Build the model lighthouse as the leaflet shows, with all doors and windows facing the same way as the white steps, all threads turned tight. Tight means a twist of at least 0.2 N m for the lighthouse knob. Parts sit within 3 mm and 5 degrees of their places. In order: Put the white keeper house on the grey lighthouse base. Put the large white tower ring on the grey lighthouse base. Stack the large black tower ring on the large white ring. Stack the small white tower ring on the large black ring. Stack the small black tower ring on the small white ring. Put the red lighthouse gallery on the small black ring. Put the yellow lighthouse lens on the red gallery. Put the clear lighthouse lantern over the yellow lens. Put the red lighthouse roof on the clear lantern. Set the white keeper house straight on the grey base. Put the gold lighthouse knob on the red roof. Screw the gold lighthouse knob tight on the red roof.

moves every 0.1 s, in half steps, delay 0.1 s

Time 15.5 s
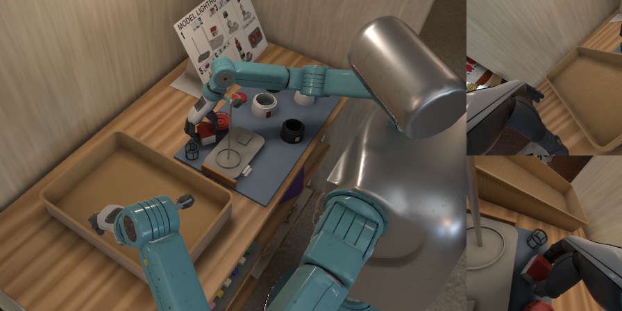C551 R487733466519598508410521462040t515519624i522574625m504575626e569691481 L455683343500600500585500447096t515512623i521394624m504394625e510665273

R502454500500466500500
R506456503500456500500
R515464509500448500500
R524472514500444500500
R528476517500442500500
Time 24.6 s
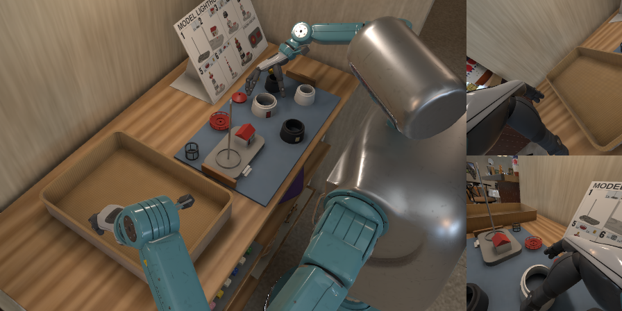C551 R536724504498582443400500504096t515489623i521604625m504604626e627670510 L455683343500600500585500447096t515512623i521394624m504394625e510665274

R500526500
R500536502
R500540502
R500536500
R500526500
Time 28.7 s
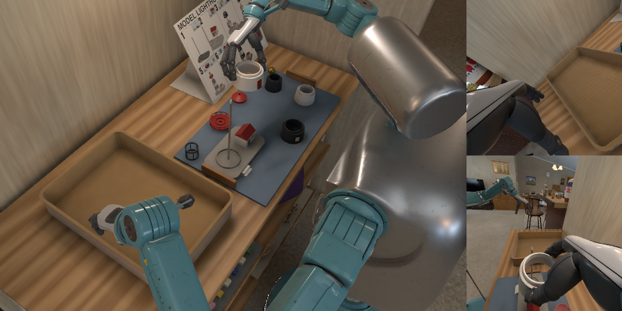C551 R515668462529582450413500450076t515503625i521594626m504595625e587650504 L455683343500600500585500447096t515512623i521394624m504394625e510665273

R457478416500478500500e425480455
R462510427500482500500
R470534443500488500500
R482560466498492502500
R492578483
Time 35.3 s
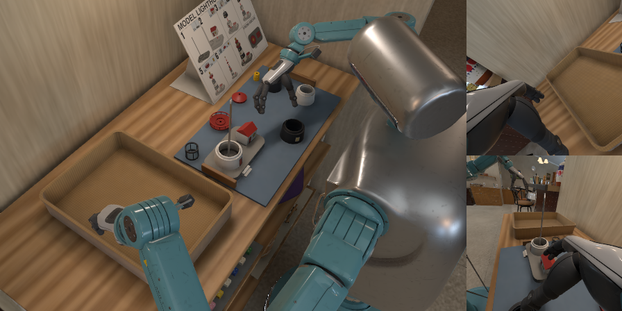C551 R547709473516583446404501473093t516492624i521600625m504601626e635664509 L455683343500600500585500447096t515512623i521394624m504394625e510665274

R549556507498516500500
R537558506498514498500
R527548505498510498500
R516532502500508500500
R508518501
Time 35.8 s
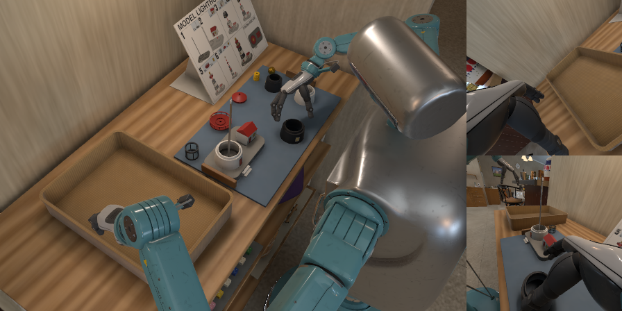C551 R557721474509582443401500485093t516492624i521600625m504601626e645664506 L455683343500600500585500447096t515512623i521394624m504394625e510665273

hold
hold
R500500500
R500506500
R500514500
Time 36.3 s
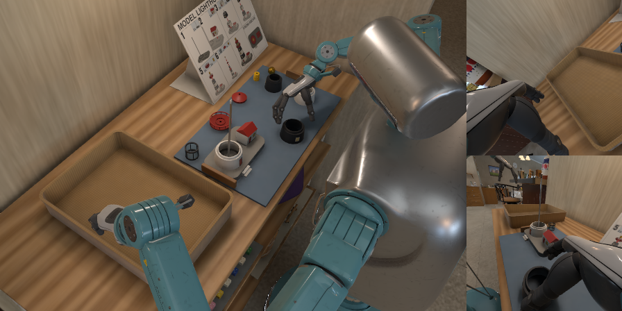C551 R558724474508582444401500486093t516492624i521600625m504601626e646664506 L455683343500600500585500447096t515512623i521394624m504394625e510665273

R500526500
R502536500
R502540502
R502536502
R500528500500500500500
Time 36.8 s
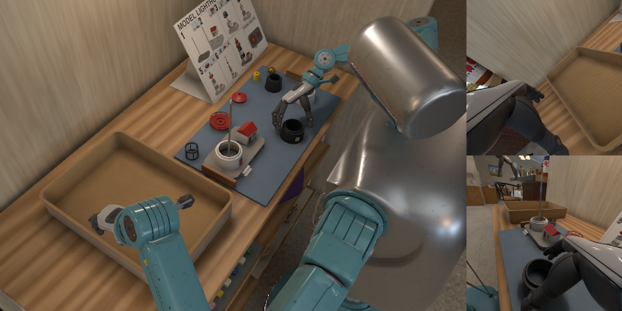C551 R558732475508582443401500486093t516492624i521600625m504601626e644666506 L455683343500600500585500447096t515512623i521394624m504394625e510665273

R500518498
R500508500
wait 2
Rt500504500i500496500m500498500
Rt500506500i500494500m500496500
Rm500496500
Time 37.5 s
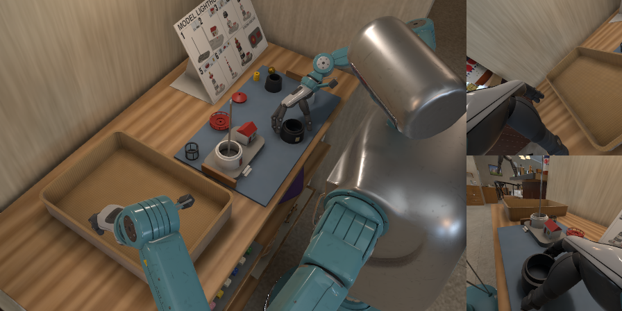C551 R558735474508582443401500486089t516495624i521598625m504600626e643668506 L455683343500600500585500447096t515512623i521394624m504394625e510665273

Rt499505500i500495500m500496500
Rt499506500i500494500m500495500
Rt500506500i500494500
Rt500505500i500499500m500495500
Rt500505500m500495500
Rt500499500m500495500
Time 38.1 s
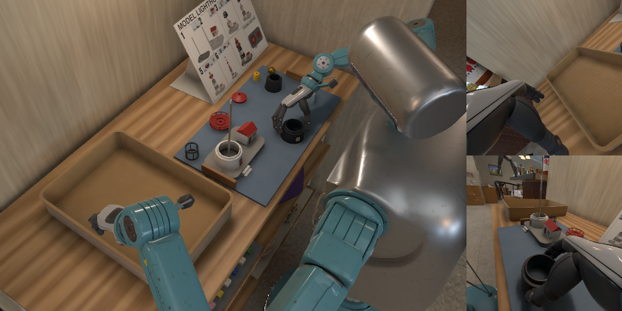C551 R558735474508582443401500486073t515503624i521590625m504592626e643668506 L455683343500600500585500447096t515512623i521394624m504394625e510665273

Rt500501500i500498500m501500500
Rt500508500i500494500m500498499
Rt501516500i500490500m500496499
Rt501520499i500488500m500494499
R500494500
R498484500t501519499i499487500m500493500
R498466500500498500500
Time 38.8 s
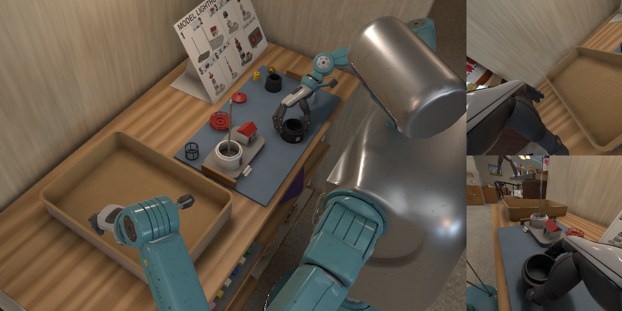C551 R558734475508582443401500486069t515506624i521589625m504590625e643667506 L455683343500600500585500447096t515512623i521394624m504394625e510665273

R496448496500494500500
R485430491500488500500i500487500
R472416485500484500500
R459410476498480500500e455490515
R451410471498478500500
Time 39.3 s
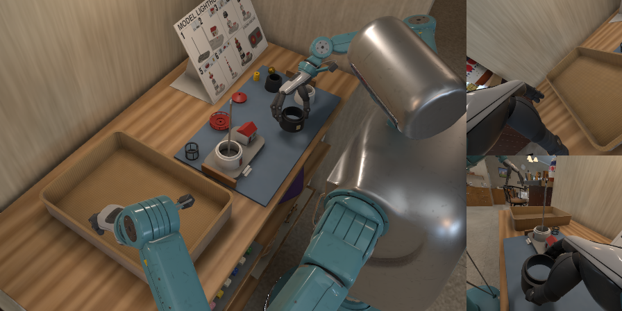C551 R553715472514582444403500475069t515506624i521589625m504590625e640664508 L455683343500600500585500447096t515512623i521394624m504394625e510665273

R444410468500478500500
R442410466500478500500
R440410466500478500500
R442410466500476500500
R442412466500476500500e401470498
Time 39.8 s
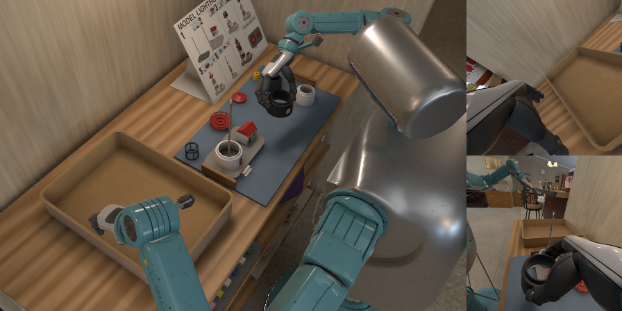C551 R539691463526582449410501456069t515506624i521589625m504590625e617662511 L455683343500600500585500447096t515512623i521394624m504394625e510665273

R442412466500478500500
R442412464498478500500
R442412464498478500500
R436422462500478500500
R431436459500478500500
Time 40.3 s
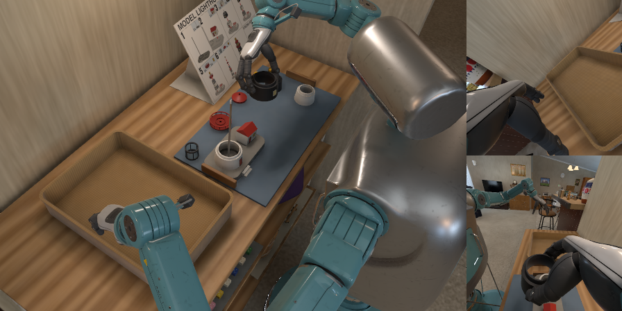C551 R524669454536582455421500438069t515506624i521589625m504590625e591653505 L455683343500600500585500447096t515512623i521394624m504394625e510665273

R427460455500478500500e400466444
R425484453500480502500
R436514460500484502500
R453540471500488500500
R472566485
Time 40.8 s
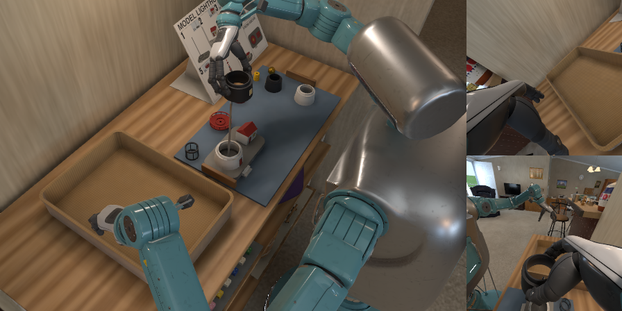C551 R508666444543582461432500427069t515506624i521589625m504590625e571648493 L455683343500600500585500447096t515512623i521394624m504394625e510665273

R487580493
R498588498500500502500e507542509
R500588500e509540509
R500588500e509542505
R500590500e508544503
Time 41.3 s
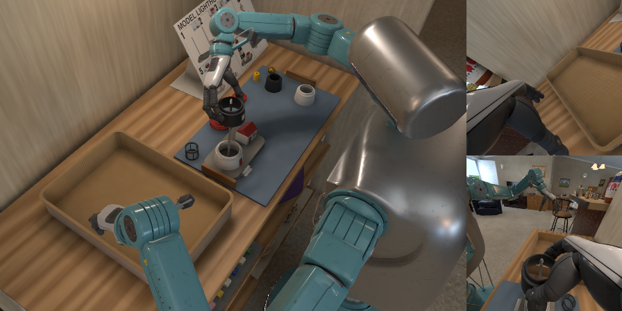C551 R505690443543582462433500425069t515506624i521589625m504590625e568660492 L455683343500600500585500447096t515512623i521394624m504394625e510665273

R502590502
R500590502
R500580500
R500568498
R500548500
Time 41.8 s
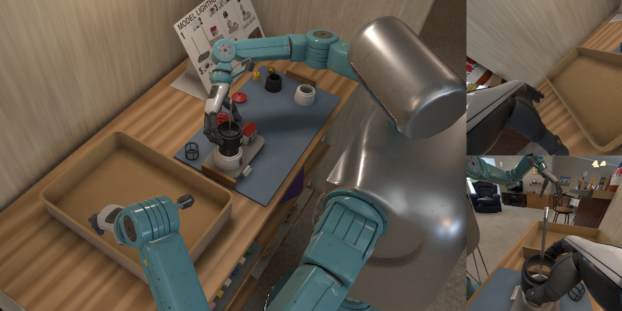C551 R506710443543582462433500425069t515506624i521589625m504590625e569670491 L455683343500600500585500447096t515512623i521394624m504394625e510665273

R500530500
R500514500
hold
R500500500
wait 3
R500504500
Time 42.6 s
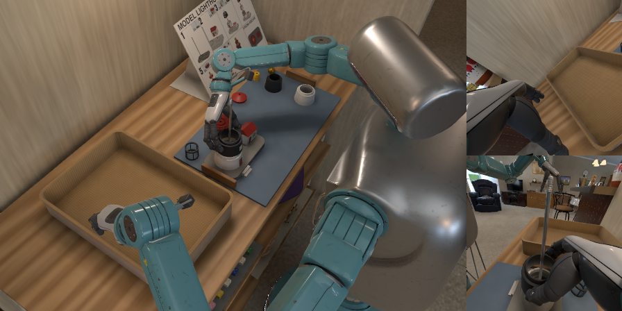C551 R506716443543582462433500426069t515506624i521589625m504590625e569674490 L455683343500600500585500447096t515512623i521394624m504394625e510665273

R500510500
R500516500
R500518500502502500500
R500516500
R500510502
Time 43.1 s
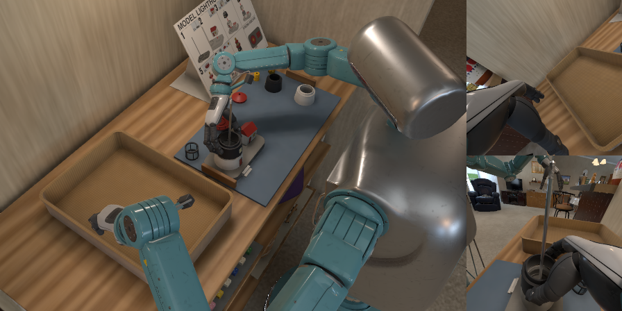C551 R506719443543582462433501426069t515506624i521589625m504590625e570676490 L455683343500600500585500447096t515512623i521394624m504394625e510665273

R498506502
R498502500
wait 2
Rt500510500i500494500m500497500
Rt500501500i500500501m500499500
Rt500499500i500501500m500501500
Rt500499500i500501500m500502500
Rt500498500i500502500m500502500
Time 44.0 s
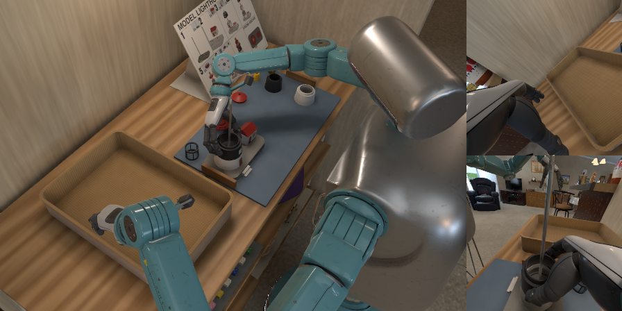C551 R505720443543582462433501426074t515503624i522592625m504592625e569676489 L455683343500600500585500447096t515512623i521394624m504394625e510665273

Rt500498500i500503500m500503500
Rt500494500i500505500m500505500
Rt500495500m500503500
Rt500497500m500501500
hold
R498498502t500495500i500505500m500505500
R493494507t500494500i500506500m500506500
R484488516
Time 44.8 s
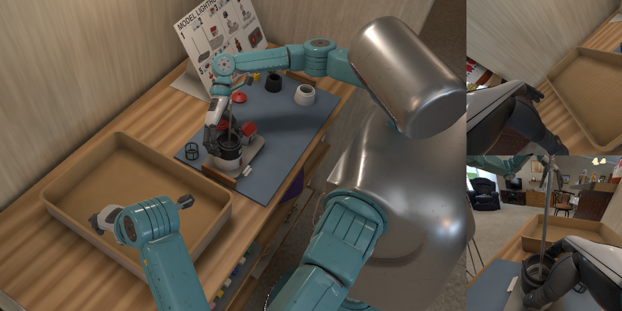C551 R505720443543582462433501426089t515495624i522599625m504598625e569676489 L455683343500600500585500447096t515512623i521394624m504394625e510665273

R472482525e472480479
R461476534e460474466
R456470541e445470451
R467470548500496500500e448470445
R487470552500490500500e456468442
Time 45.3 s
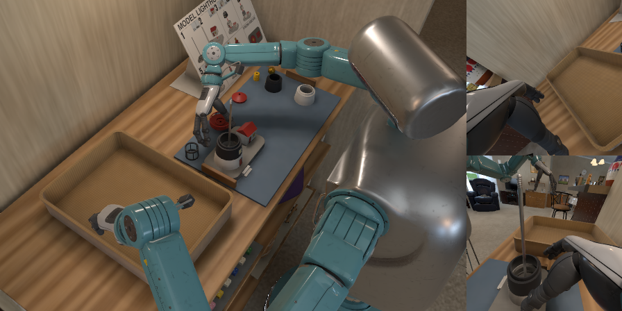C551 R497715450543582462433501426095t515492624i522602625m504602625e561671482 L455683343500600500585500447096t515512623i521394624m504394625e510665273

R518474556502484502500t500505500i499495500m500495500e479474476
R548476559504478504500t500505501i499497501m500499500e515482527
R573478565504472504500t500501500i500499500m500499500
R585480568502470504500t500501500i500499500m500499500
R589482567502468504500t500508501i500494500m500496500
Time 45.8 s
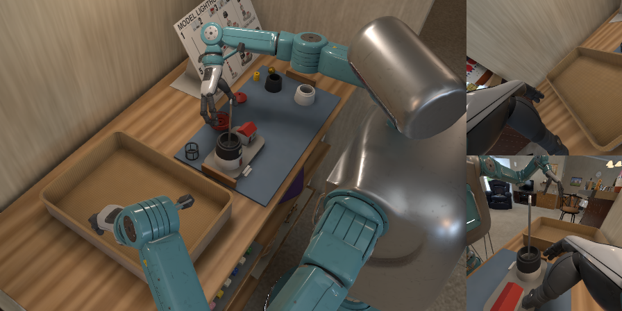C551 R504708466546584470445501416089t515496625i521599626m504600625e560665482 L455682343500600500585500447096t515512623i521394624m504394625e510665273

R591480567502468504500t500501500i500498500m500497500
R591482567502468504500t500505500i500498500m500498500
R591488567500468504500t500497499i500502499m500501500e557488546
R589500567500468504500t500503500i500498500m500498500
R589510567500468504500t500497500i500502500m500501500e556492536
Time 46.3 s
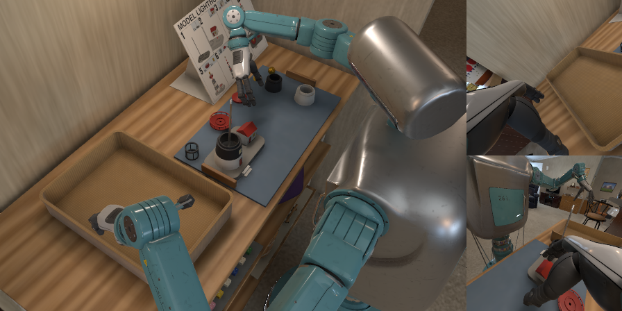C551 R530704486548586487474500404082t515499625i521595626m504597625e579663499 L455683343500600500585500447096t515512623i521394624m504394625e510665274

R589520565500468504500e556484532
R589526565500468504500m500501500e555476528
R589530565500468504500e553478525
R589532565500468504500e552480521
R587534563500468504500e550478517
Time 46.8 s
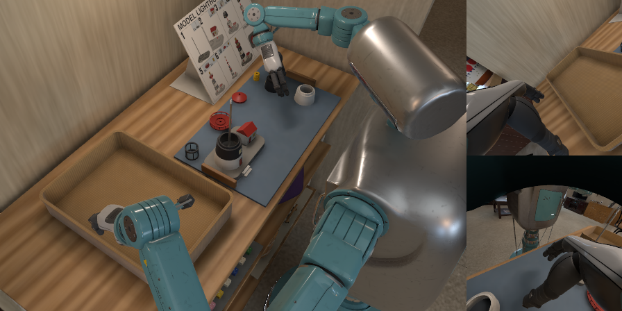C551 R551709502547588500499500400085t515497625i521597626m504597625e591660506 L455682343500600500585500447096t515512623i521394624m504394625e510665273

R581538560498468504500e544490514
R570540551498472502500e537504510
R552542539500476502500
R535538527500482502500
R520528514500488502500
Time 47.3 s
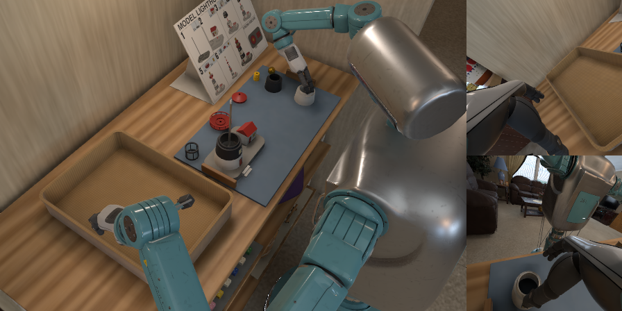C551 R571720517542590511527500404085t515497625i521597626m504597625e603659509 L455683343500600500585500447096t515512623i521394624m504394625e510665274

R509518505
R502508502
hold
hold
hold
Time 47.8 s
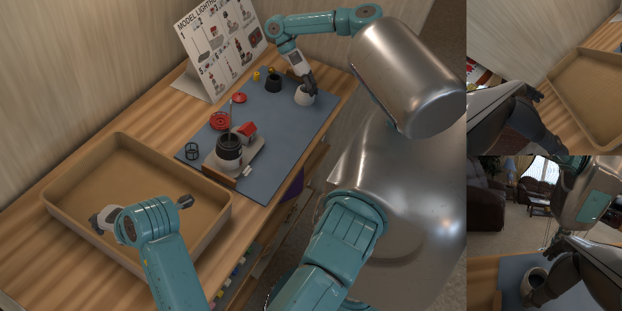C551 R573724519541590513530500405085t515497625i521597626m504597625e603660509 L455683343500600500585500447096t515512623i521394624m504394625e510665274

R500506500
R500514500
R500526500
R500536500500498500500
R498540500
R498536498
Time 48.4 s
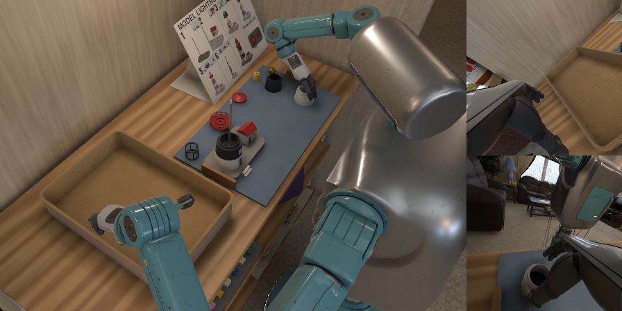C551 R573730519541590513531500405085t515497625i521597626m504597625e601664509 L455683343500600500585500447096t515512623i521394624m504394625e510665274

R500526500
R500518500i500499500m500497500
Rt500503500i500497500m500495500
Rm500495500
Ri500497499m500495500
